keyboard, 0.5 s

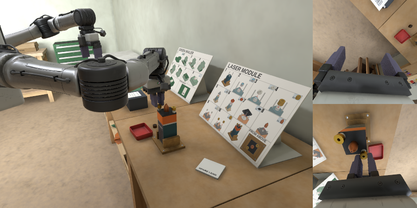R -14 315 732, 0 100 0, -90 0 -45, 17. L -324 165 999, 0 100 0, 77 0 -63, 94. Base. Camera 495, -2 40 91, 100 6 0

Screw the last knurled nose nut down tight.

R> q1 z15
